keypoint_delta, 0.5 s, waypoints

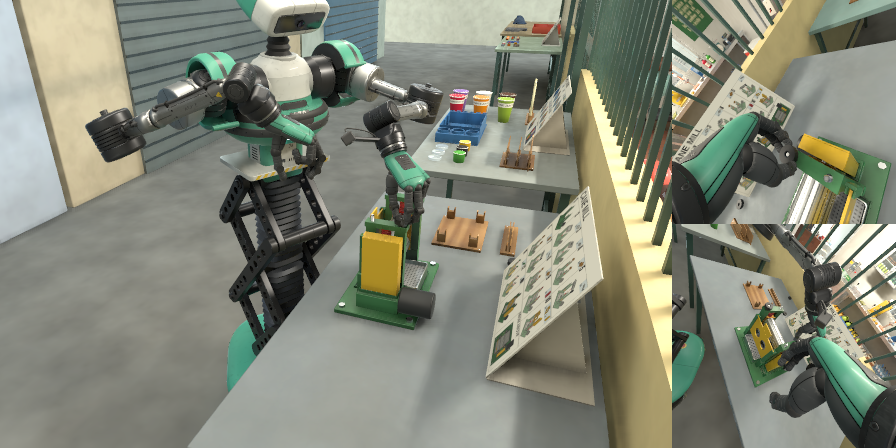R -84 373 996, -1 100 1, 95 1 32, 42, tips 15 18 124, 24 76 126, 6 76 125, -10 41 66, -21 39 59. L 141 476 995, 0 100 0, -54 0 84, 20, tips 16 -29 124, 24 -65 126, 6 -63 125, -9 -40 58, -21 -40 52. Base. Camera 706, 0 44 90, 100 1 0

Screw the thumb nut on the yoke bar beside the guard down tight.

R500500500495500498503500501t500500500i500500500r500500500l500500500 L499499499518501491483501508t502470488i498515495m500514494r499499499l500498498 B500500500
